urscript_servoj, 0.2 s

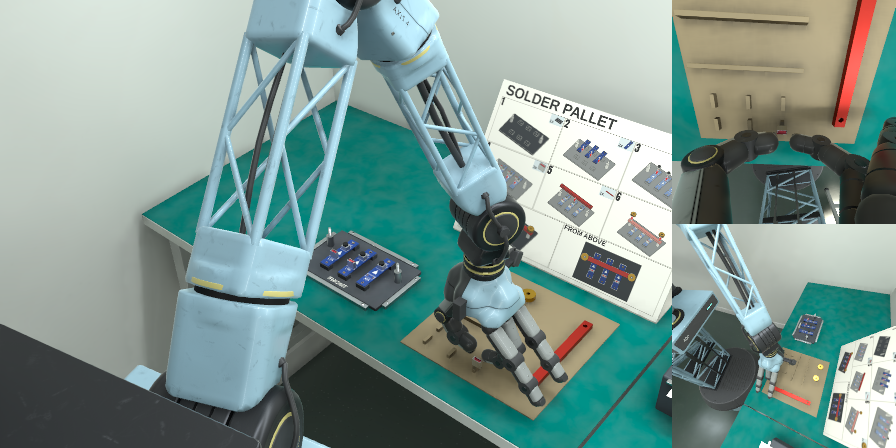R joints -11 37 -22 125 35 24 63, 571 -74 39, 0 0 -100, -23 -97 0, 13, tips 0 -19 158, 30 125 157, 0 17 161, -30 125 157. Torso joints 496. Camera -319 -404 1022, 67 43 -61, 50 -86 -6
servoj([-0.1894, 0.6544, -0.3899, 2.1882, 0.6157, 0.4102, 1.0972])
rq_move(234)
set_thumb([0.000, -0.019, 0.158])
set_index([0.030, 0.125, 0.157])
set_middle([0.000, 0.017, 0.161])
set_ring([-0.030, 0.125, 0.157])
set_torso([0.496])

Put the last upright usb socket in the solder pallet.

servoj([-0.1907, 0.6603, -0.3833, 2.1910, 0.6183, 0.3927, 1.0922])
set_thumb([0.000, -0.019, 0.157])
set_index([0.030, 0.124, 0.158])
set_middle([0.000, 0.017, 0.160])
set_ring([-0.030, 0.124, 0.157])
